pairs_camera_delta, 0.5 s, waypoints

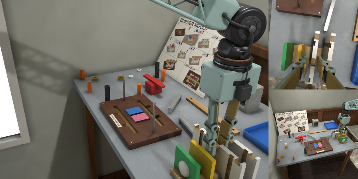R 233 153 761, -1 89 45, 90 -18 38, 29. Base. Camera 571, 0 -89 -45

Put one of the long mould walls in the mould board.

position x=+0 y=+1 z=+0 rotation rx=+0.0 ry=+0.2 rz=-0.4 grip=-29
